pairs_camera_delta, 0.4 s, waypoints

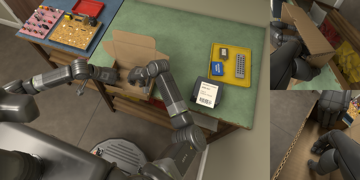R 10 -29 927, 7 42 90, -92 -31 22, 21, tips 15 28 123, 21 64 124, 4 66 124, -13 68 122, -28 70 109. L -125 -64 943, 5 -13 99, -95 -32 1, 8, tips 13 -34 125, 21 -56 126, 4 -57 122, -12 -58 121, -19 -32 76. Base. Camera 1621, -7 -43 -90

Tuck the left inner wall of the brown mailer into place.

R: position x=+0 y=+7 z=+10 rotation rx=-0.3 ry=-0.6 rz=+0.0 grip=-3 thumb thumb_x=+0 thumb_y=+2 thumb_z=+0 index index_x=+0 index_y=-1 index_z=+1 middle middle_x=+0 middle_y=+0 middle_z=+0 ring ring_x=+0 ring_y=+0 ring_z=+0 little little_x=+0 little_y=-1 little_z=+0 | L: position x=-2 y=+2 z=+9 rotation rx=-0.5 ry=-0.6 rz=+0.0 grip=-8 thumb thumb_x=+7 thumb_y=-14 thumb_z=-5 index index_x=-1 index_y=+3 index_z=-2 middle middle_x=+0 middle_y=+1 middle_z=+0 ring ring_x=+0 ring_y=+0 ring_z=+0 little little_x=+1 little_y=-1 little_z=+2 | base forward=+0 left=+0 turn_left=+0.0
